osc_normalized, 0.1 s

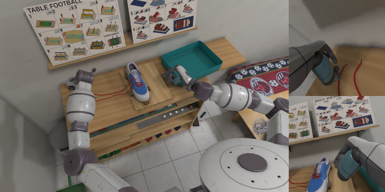R 780 -104 970, 52 63 -57, 85 -33 41, 0, tips 30 55 100, 26 59 153, 8 55 93. L 986 430 820, 3 5 -100, -67 -74 -6, 3, tips 24 -42 133, 27 -75 135, 9 -54 93. Base. Camera 176 271 1826, 51 -20 -84, -37 -93 0

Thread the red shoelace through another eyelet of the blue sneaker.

[0.000, 0.000, 0.000, 0.000, 0.000, 0.000, 1.00, 0.000, 0.000, 0.000, 0.000, 0.000, 0.000, 0.000, 0.000, 0.000, 0.027, -0.010, -0.018, 0.000, 0.000, 0.041, 0.95, 0.000, 0.000, 0.000, 0.000, 0.000, 0.000, 0.000, 0.000, 0.000, 0.000, 0.000, 0.000]
